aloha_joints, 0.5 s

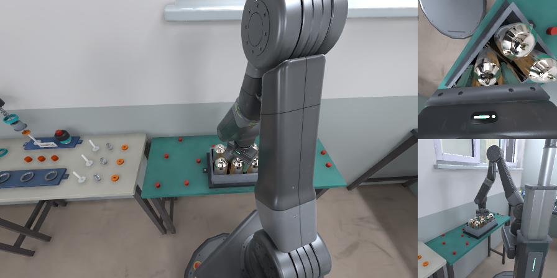R joints -68 36 114 1 29 59, 251 296 100, -1 0 -100, -13 99 0, 59. Torso joints 487. Base. Camera -119 61 745, 43 50 -75, 76 -65 0
[-1.180, 0.634, 1.997, 0.011, 0.513, 1.038, 0.54, 0.487, 0.000, 0.000, 0.000]

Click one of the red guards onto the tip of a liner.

[-1.180, 0.574, 1.988, 0.011, 0.581, 1.038, 0.68, 0.487, 0.000, 0.000, 0.000]
